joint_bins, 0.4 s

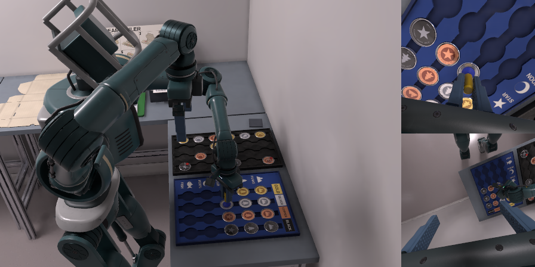R joints 157 36 -112 101 -36 102 -120, 318 -152 518, 0 0 -100, 0 100 0, 110. L joints 78 23 -103 98 -105 74 -61, 412 53 52, 1 0 -100, -65 76 0, 15. Torso joints 455. Base. Camera 437 -905 1059, -9 79 -61, 100 8 -4

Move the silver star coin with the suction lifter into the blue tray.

128 128 128 128 128 128 128 255 120 154 134 145 121 99 119 0 128 128 128 128
